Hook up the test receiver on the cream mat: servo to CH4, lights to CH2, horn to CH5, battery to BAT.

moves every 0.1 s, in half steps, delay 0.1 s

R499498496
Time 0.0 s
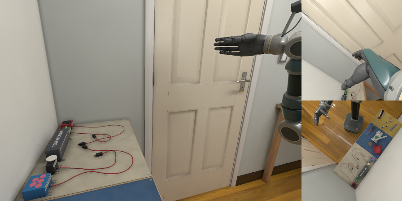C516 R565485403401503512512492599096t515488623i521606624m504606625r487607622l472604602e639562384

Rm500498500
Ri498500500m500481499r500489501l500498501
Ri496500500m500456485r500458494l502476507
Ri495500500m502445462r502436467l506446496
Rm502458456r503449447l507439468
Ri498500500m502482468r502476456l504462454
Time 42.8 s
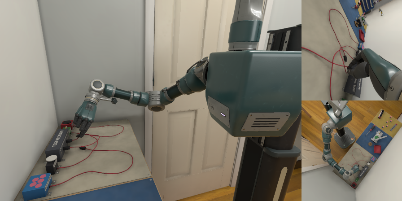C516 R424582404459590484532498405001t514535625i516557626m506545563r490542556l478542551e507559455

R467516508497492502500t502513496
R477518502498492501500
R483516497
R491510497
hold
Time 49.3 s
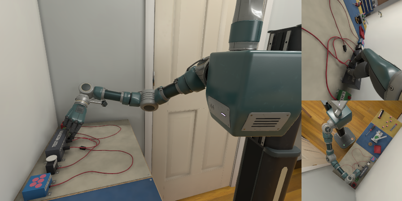C516 R413586404459589480537496407000t516537625i516557626m507545563r490543556l478542551e499556447

hold
R491502494t501531486
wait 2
R497500500
R504500502e508498511
R505500504t500531485i506468483
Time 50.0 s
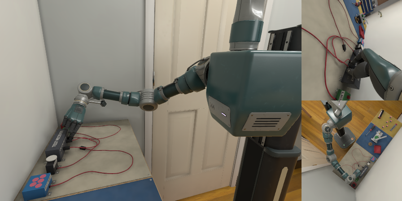C516 R412586404459589480537496407000t517537625i516557626m507545563r490543556l478542551e498555447

R508500504
hold
hold
hold
R503498500t501516494i503482493
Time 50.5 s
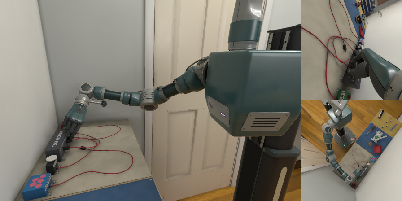C516 R413586405459589480537496407000t514537625i516557626m507545563r490543556l478542551e499555448

R503496500t501500500i500499500
R503494500t501499500i500501500
R503490500t500498500i499501500
R503484500t500498500i500501499
R504478499t500497500i500501499
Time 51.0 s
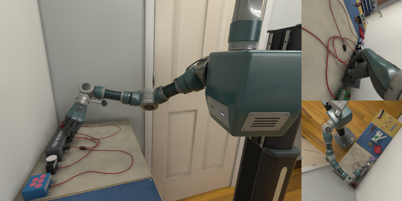C516 R413585405459589480537496407002t515535625i516561627m507545563r490543556l478542551e499555449

R509480496500506500500t500494500i499506499m500499504r500499502l500499503
R514484492500512500500i499505500r500498506
R521488488503520500500t500497500i499502500m500499508r500499505l501498506
R525490483503528500500l500499503
R532492475502534499500i500499499m500501504r500500502l500500503
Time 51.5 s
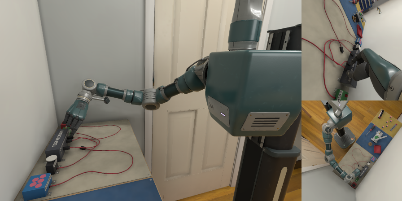C516 R416581404457589486526497404009t514530625i515565626m507543569r490541561l478540555e504557453

R537494472500536500500i500499499m500500502r500500502l500500502
R537500469500538500500m500500502r500500502
R537504469500538500500r500500502
R533510470502536499500m499500502r500500502l501500501
R529514472502534499500
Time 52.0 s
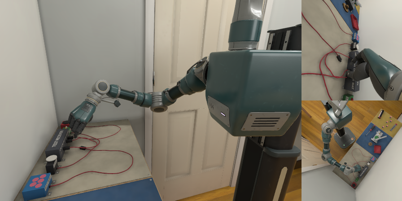C516 R424581398455589500496498400009t514530625i515564625m507543573r490541564l478540558e512561457

R523516477500530500500r500499501
R516518484500524500500r500499501l500499501
R510516490500514500500
R507514495502508499500
R503508498
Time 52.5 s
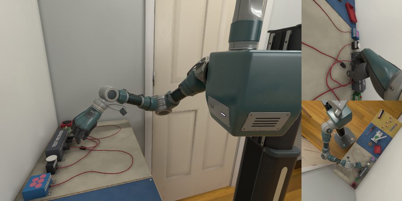C516 R429585394456589511472498404009t514530625i515564625m506543574r490540566l479539559e517566457

hold
R502500499
hold
R503500498
R503506498
R502514496500498500500
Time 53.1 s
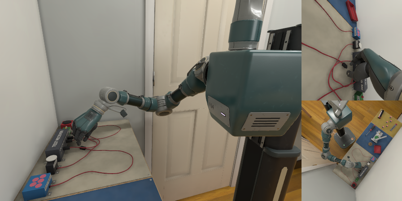C516 R429587394457589512471499404009t514530625i515564625m506543574r490540566l478539559e518566457

R504516492
R508512487
R511510488
R511510492
R509508496
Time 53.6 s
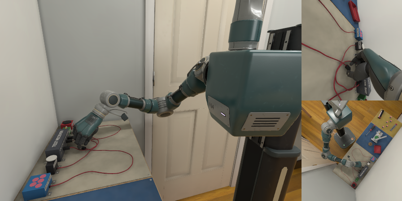C516 R431590392457590511472499404009t514530625i515564625m506543574r490540566l478539559e519568456

R506506498
hold
hold
R500502497501502502500t501504500i500498500
R500502497501504502500t501506500i501496500
R500502497500504500500
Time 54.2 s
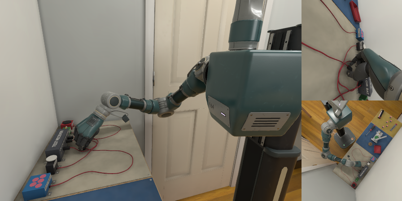C516 R431591392457589512471499404008t514530625i515564625m506543574r490540566l478539559e520569456

R500502497t501507499i500495500
Rt501508499i500496500
Ri500495500
Rt501505499i500497499
R502498499t502513496i502489496m500500498r500500498l501500499
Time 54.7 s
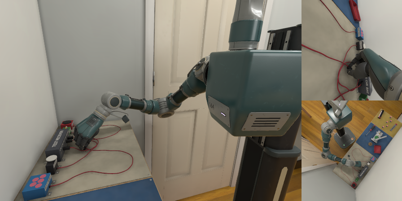C516 R431591392457589513469499405001t514535625i516559626m506543574r490540566l478539559e520569456

R503494498t503521493i503482493m501500497r500500497l501500497
R510490500500496500500t503520493
R518486505500492500500t502513496i502488496m500500497r500500497l501500497
R520482511498484501500t502511497i502490497m500500497r500500497l501501497
R515476514498478501500m500500497
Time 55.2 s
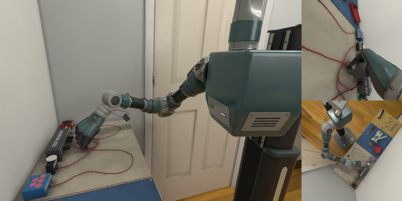C516 R434589392456589511473499404000t514536625i516558626m506544570r490540562l479539556e521567459

R502472520500470500500m500500497r500500497l500500498
R489468527499466498500m500500497l500500498
R477470533497464500500m500500497r500501497l500500498
R467476537498464501500
R458484544498464501500m500500497l500501499
